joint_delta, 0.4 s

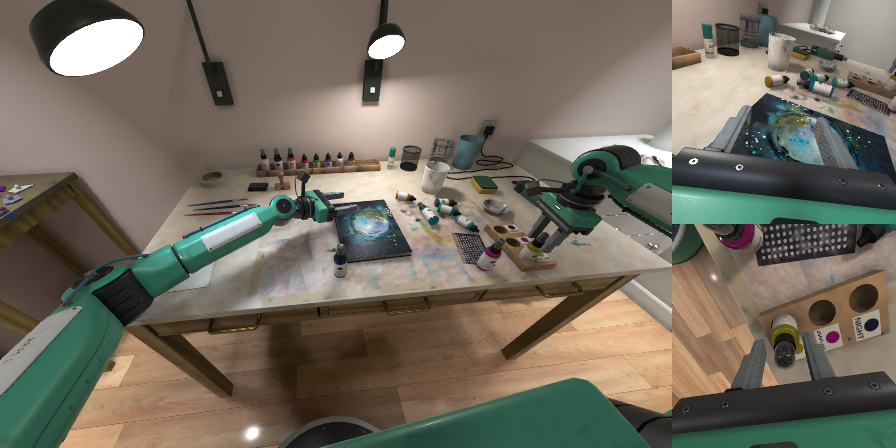R joints 119 94 -111 103 -90 98 115, 433 -613 87, 0 1 -100, 96 -27 0, 42. L joints 69 17 -78 79 121 -18 128, 697 -163 89, 27 -95 -17, -96 -28 2, 72. Torso joints 478. Base. Camera 137 -19 498, 74 -15 -66, -20 -98 0

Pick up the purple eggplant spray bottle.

R510494529496510537502500 B500500500
